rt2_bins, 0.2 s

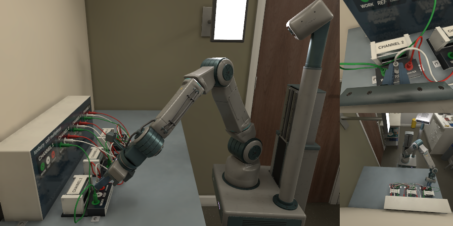R 587 311 73, 71 -6 -71, -9 -100 0, 11. Base. Camera 344 945 530, 4 -95 -32, -100 -5 2

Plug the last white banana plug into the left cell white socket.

0 128 128 124 128 128 128 254 128 128 128
